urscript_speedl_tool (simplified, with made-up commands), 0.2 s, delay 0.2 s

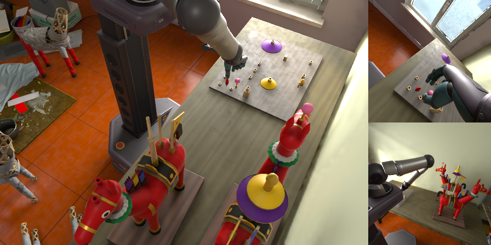R 189 888 889, 0 100 0, 40 0 92, 30, tips 15 24 124, 24 69 125, 6 70 125, -10 40 66, -22 39 60. Base. Camera 1672, 0 81 58, 100 0 0

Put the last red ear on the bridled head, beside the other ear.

speedl(in_tool([0.001, 0.000, 0.006, 0.00, 0.00, 0.00]), a=5)
rq_move(175)
set_thumb([0.000, 0.000, 0.000])
set_index([0.000, 0.000, 0.000])
set_middle([0.000, 0.000, 0.000])
set_ring([0.000, 0.000, 0.000])
set_little([0.000, 0.000, 0.000])
set_base([0.000, 0.000, 0.00])
